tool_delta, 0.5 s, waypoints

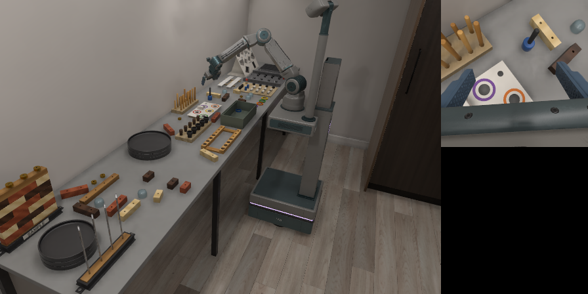R -53 773 2324, -20 76 61, 82 -21 53, 110. Base. Camera 980, 2 50 87, 100 -3 0

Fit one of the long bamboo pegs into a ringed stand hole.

R508358455549513469500 B500500500
